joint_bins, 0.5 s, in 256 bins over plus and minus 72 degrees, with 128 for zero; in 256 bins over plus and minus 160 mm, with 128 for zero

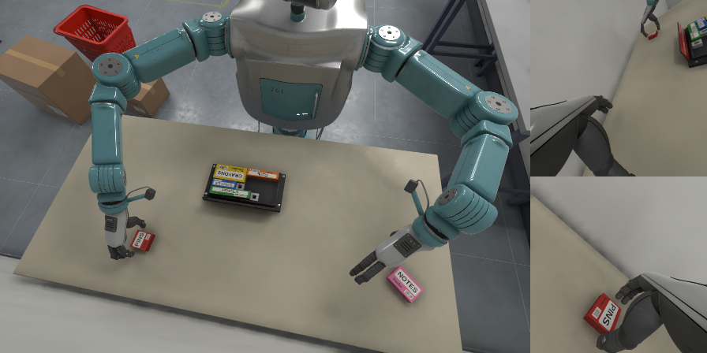R joints 107 49 -107 70 77 -47 35, 685 -374 31, 0 0 -100, 100 -8 0, 67, tips 15 6 125, 21 88 126, 4 88 125. L joints 100 53 -79 81 97 -64 -15, 623 279 113, 0 0 -100, -75 67 0, 96, tips 16 32 111, 22 -126 111, 5 -126 112. Torso joints 224. Base. Camera 745 48 745, -41 -11 -91, -18 98 -4

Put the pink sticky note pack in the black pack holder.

127 128 128 128 127 129 128 152 128 134 128 128 123 128 128 122 128 128 128 128 128 128 128 128 255 128 128 128 128 128 128 128 128 128 128 128 128 128
